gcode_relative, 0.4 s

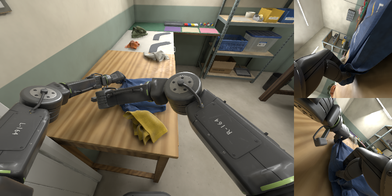R 578 142 181, 24 -4 -97, 94 -25 24, 5, tips 13 23 105, 14 42 105, 2 40 106, -11 38 102, -23 39 92. L 752 157 180, 63 -24 -74, -29 82 -50, 3, tips 16 -24 105, 15 -40 104, 5 -39 106, -11 -38 102, -23 -40 92. Base. Head 0 46. Camera 136 1 650, 70 0 -72, 0 -100 0

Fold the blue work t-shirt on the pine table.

T1 G91 G1 X5.2 Y11.0 Z-6.2 A-0.8 B-0.2 C2.7 S0.0
T2 G91 G1 X3.9 Y10.9 Z-6.4 A-1.7 B-0.7 C2.3 S0.0
